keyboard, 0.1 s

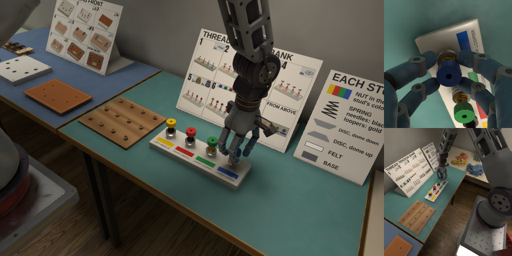R 149 491 530, -1 100 0, -76 -1 -65, 22, tips 18 -19 147, 18 18 147, -18 18 147, -18 -18 147. Base. Camera 575, 4 62 79, 100 -6 0

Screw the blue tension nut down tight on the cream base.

> x3 middle 0 -1 0
